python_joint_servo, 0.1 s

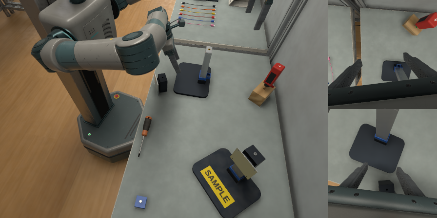R joints 112 6 -100 121 -96 75 91, 479 92 145, 34 12 -93, 42 -90 4, 88. L joints 115 28 -100 48 -75 106 -135, 747 333 322, 0 0 -100, 43 -91 0, 128. Torso joints 606. Base. Camera 712 -632 850, -22 52 -83, 92 40 1
right.servo_j([1.960, 0.109, -1.741, 2.116, -1.683, 1.306, 1.593])
right.gripper.move(0.088)
left.servo_j([2.010, 0.492, -1.750, 0.841, -1.304, 1.843, -2.350])
left.gripper.move(0.128)
torso.move(0.606)
base.move(0.000, 0.000, 0.000)

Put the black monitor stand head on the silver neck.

right.servo_j([1.927, 0.178, -1.713, 2.107, -1.472, 1.320, 1.358])
right.gripper.move(0.092)
left.servo_j([2.010, 0.492, -1.750, 0.840, -1.304, 1.843, -2.351])
